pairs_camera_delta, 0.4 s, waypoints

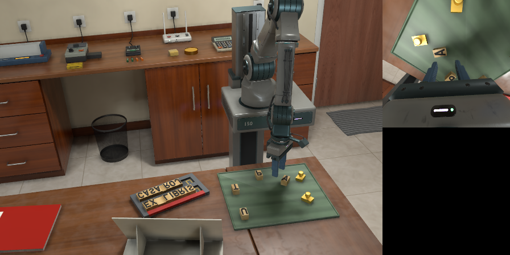R 313 151 1464, 5 87 49, -60 42 -68, 44. Base. Camera 928, -5 -87 -49

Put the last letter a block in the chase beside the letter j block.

position x=+28 y=+7 z=+4 rotation rx=-0.2 ry=-4.8 rz=-2.7 | base forward=-1 left=+0 turn_left=+0.0
